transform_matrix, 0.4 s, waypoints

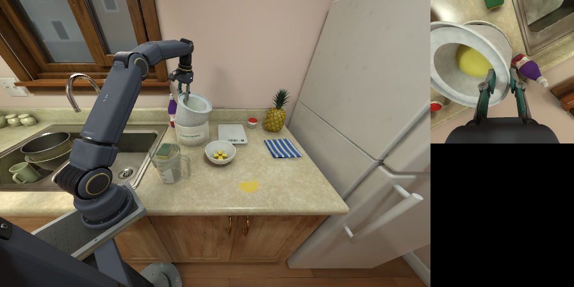R 586 252 252, -8 21 -97, -36 91 22, 27. Camera 171 -399 511, 57 56 -60, 71 -71 0
matrix: -0.930 -0.360 -0.075 0.586 -0.368 0.906 0.211 0.252 -0.008 0.224 -0.975 0.252; gripper: 0.027

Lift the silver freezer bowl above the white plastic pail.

matrix: -0.929 -0.363 -0.072 0.582 -0.370 0.911 0.183 0.263 -0.001 0.197 -0.980 0.241; gripper: 0.000
